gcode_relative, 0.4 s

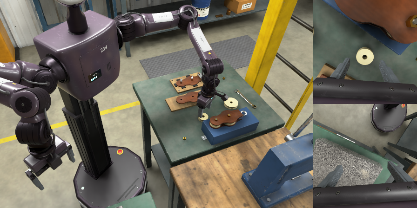R 331 -390 322, 0 0 -100, 0 100 0, 110. L 472 346 62, 0 0 -100, -2 -100 0, 72. Base. Camera 834 -521 1058, -43 55 -72, 79 61 0

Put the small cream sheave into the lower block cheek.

T2 G91 G1 X-0.4 Y-0.7 Z-36.8 A0.0 B0.0 C0.0 S72.2
